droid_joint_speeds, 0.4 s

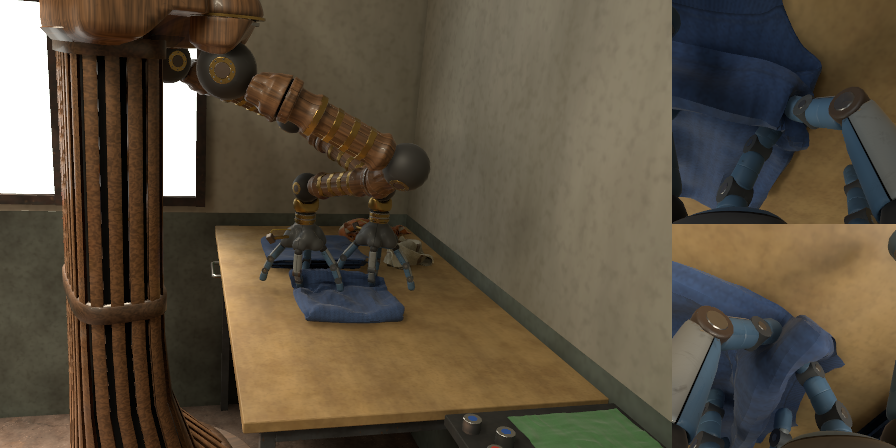R joints 29 68 -123 119 54 -75 52, 410 -14 833, 0 0 -100, 65 76 0, 8, tips 0 -16 175, 116 0 177, 0 12 174, -116 0 177. L joints 13 72 -110 83 78 -66 -56, 614 -81 835, -6 -6 -100, 65 76 -9, 5, tips 0 13 176, 115 0 177, 0 -12 175, -115 0 177. Torso joints 458. Base. Camera -386 -1558 1484, 49 83 -26, 87 -49 7

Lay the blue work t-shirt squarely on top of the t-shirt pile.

[0.00, 0.00, 0.00, 0.00, 0.00, 0.00, 0.00, 1.00, 0.000, 0.000, 0.000, 0.000, 0.000, 0.000, 0.000, 0.000, 0.000, 0.000, 0.000, 0.000, 0.00, 0.00, 0.00, 0.00, 0.00, 0.00, 0.00, 0.94, 0.000, 0.049, 0.015, 0.035, 0.000, -0.017, 0.000, -0.052, 0.018, -0.035, 0.000, -0.017, 0.000, 0.000, 0.000, 0.000]
